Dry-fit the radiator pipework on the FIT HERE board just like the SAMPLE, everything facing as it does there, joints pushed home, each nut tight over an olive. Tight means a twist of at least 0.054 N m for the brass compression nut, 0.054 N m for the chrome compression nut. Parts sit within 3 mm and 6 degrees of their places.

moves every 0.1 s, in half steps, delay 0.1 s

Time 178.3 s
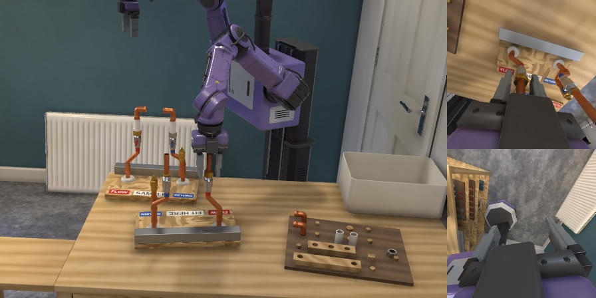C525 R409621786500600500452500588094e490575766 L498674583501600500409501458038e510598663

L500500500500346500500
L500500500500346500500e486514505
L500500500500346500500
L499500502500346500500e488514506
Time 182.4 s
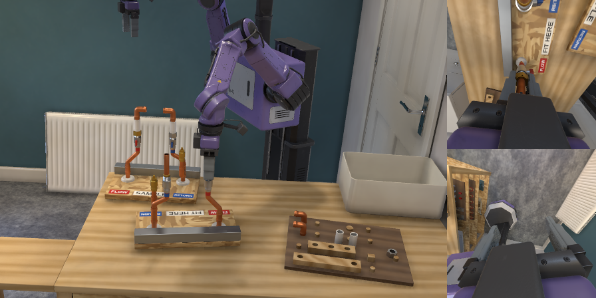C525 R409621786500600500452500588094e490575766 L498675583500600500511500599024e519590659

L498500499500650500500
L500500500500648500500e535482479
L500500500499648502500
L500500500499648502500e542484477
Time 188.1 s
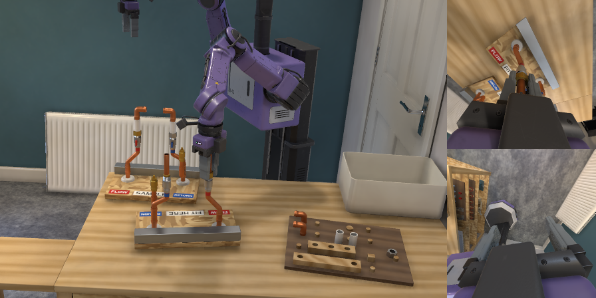C525 R409621786500600500452500588094e490575766 L498675583500600500435500424024e508599664

L501500498500552500500
L501500498500552500500e502498501
L501500498498568499500
L501500498498600499500
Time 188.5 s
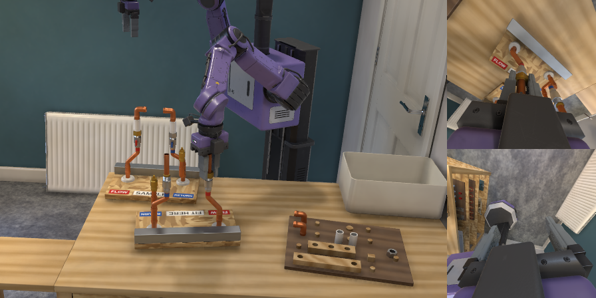C525 R409621786500600500452500588094e490575766 L498675583500600500414500449024e509598663

L501500498498628499500e508488499
L501500498500646500500
L501500498500652500500e514486495
L501500498500654500500
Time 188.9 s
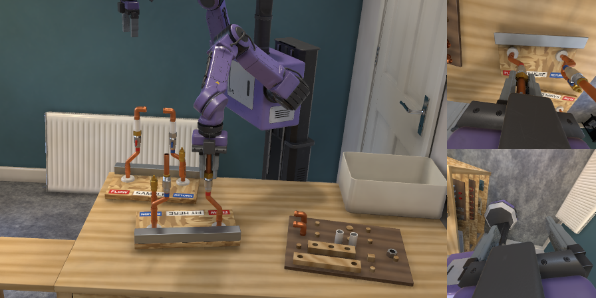C525 R409621786500600500452500588094e490575766 L498675583500600500402500522024e511596662

L501500498497656500500e518484496
L501500498497656500500
L501500498497656500500e520482493
L500500497498654499500
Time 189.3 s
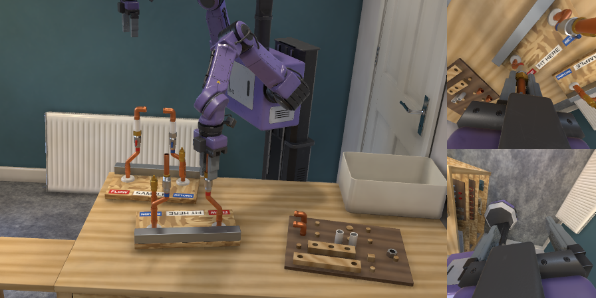C525 R409621786500600500452500588094e490575766 L498675583500600500455500589024e515593661

L500500497500654500500
L500500497500654500500e529480484
L500500497499638502500
L498500499499606502500
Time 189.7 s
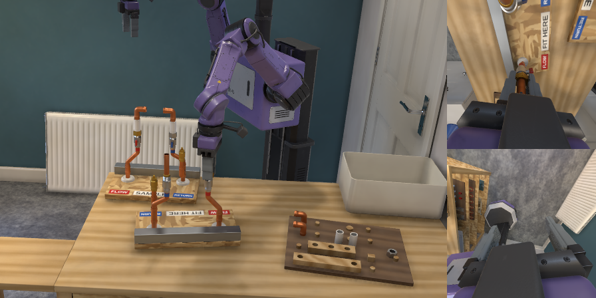C525 R409621786500600500452500588094e490575766 L498675583500600500529500596024e519590659

L498500499499576502500
L498500499499560502500
L498498499499554502500e511494496
L498498499499552502500
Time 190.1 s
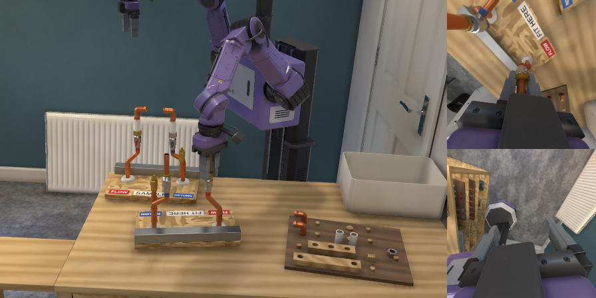C525 R409621786500600500452500588094e490575766 L498675583500600500572500570024e523588657

L498500499499568502500
L498500499499598502500
L500500500499628502500e537486477
L500500500502646501500
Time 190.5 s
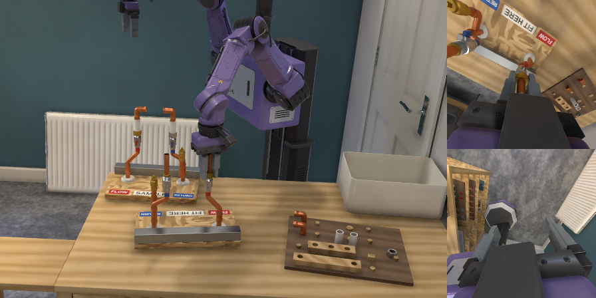C525 R409621786500600500452500588094e490575766 L498675583500600500593500537024e525587656

L498500499502628501500
L498498499502582501500
hold
L500498500499510502500
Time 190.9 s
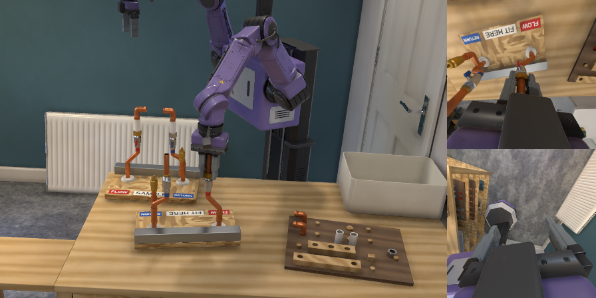C525 R409621786500600500452500588094e490575766 L498675583500600501596500473024e531585652

hold
hold
hold
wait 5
L500498500500500500514
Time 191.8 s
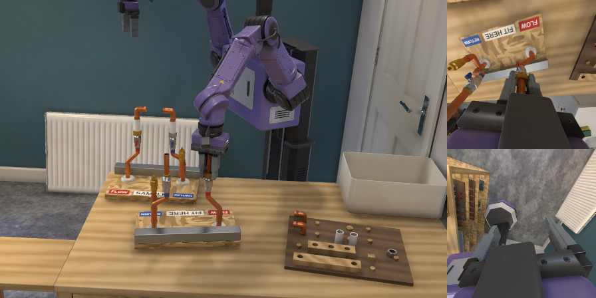C525 R409621786500600500452500588094e490575766 L498675583500600500596500471024e532585652

hold
L499498502
hold
L500500500500474500500e486502509
L500500500500428500500
